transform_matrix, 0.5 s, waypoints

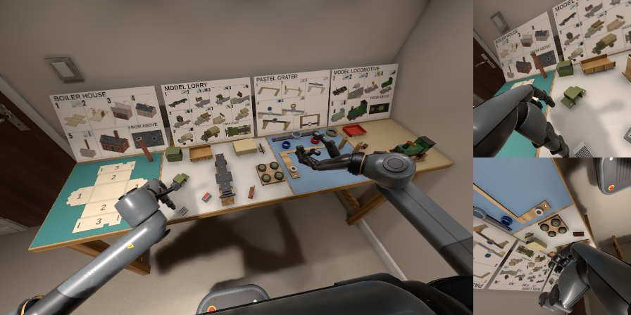R 498 -312 230, 88 40 23, 1 49 -87, 50, tips 17 14 124, 27 80 124, 6 80 124, -13 40 67. L 470 192 58, 13 -19 -97, -86 -51 -2, 48, tips 17 -2 126, 28 -90 125, 6 -44 75, -13 -40 67. Base. Camera 128 -13 608, 67 -11 -74, -16 -99 0
right matrix: 0.467 0.008 0.884 0.498 -0.775 0.486 0.405 -0.312 -0.426 -0.874 0.233 0.230; gripper: 0.050; thumb: 0.017 0.014 0.124; index: 0.027 0.080 0.124; middle: 0.006 0.080 0.124; ring: -0.013 0.040 0.067
left matrix: 0.490 -0.861 0.133 0.470 -0.841 -0.507 -0.187 0.192 0.228 -0.020 -0.973 0.058; gripper: 0.048; thumb: 0.017 -0.002 0.126; index: 0.028 -0.090 0.125; middle: 0.006 -0.044 0.075; ring: -0.013 -0.040 0.067
base: 0.000 0.000 0.000

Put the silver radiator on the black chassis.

right matrix: 0.311 0.115 0.944 0.508 -0.672 0.729 0.133 -0.302 -0.672 -0.675 0.304 0.207; index: 0.026 0.080 0.124
left matrix: 0.164 -0.984 0.075 0.463 -0.972 -0.174 -0.157 0.180 0.167 -0.047 -0.985 0.053; gripper: 0.028; thumb: 0.017 -0.015 0.108; index: 0.026 -0.075 0.109
base: 0.000 0.000 0.001
